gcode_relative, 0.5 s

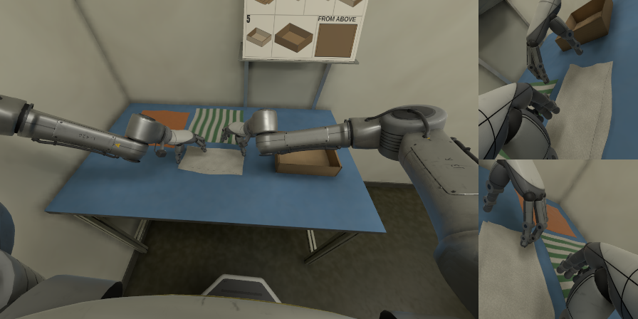R 656 79 870, 7 10 -99, 64 76 12, 99, tips 9 -7 134, 25 109 136, 6 109 136, -12 109 132. L 598 247 862, 6 1 -100, -68 73 -4, 99, tips 9 6 134, 25 -109 135, 6 -109 135, -12 -109 132. Base. Head 5 50. Camera 133 8 1414, 64 5 -77, 9 -100 0

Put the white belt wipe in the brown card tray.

T1 G91 G1 X10.3 Y23.3 Z0.7 A-1.0 B1.9 C16.3 S98.7
T2 G91 G1 X-14.0 Y-20.2 Z0.4 A0.3 B-0.4 C-14.3 S98.2
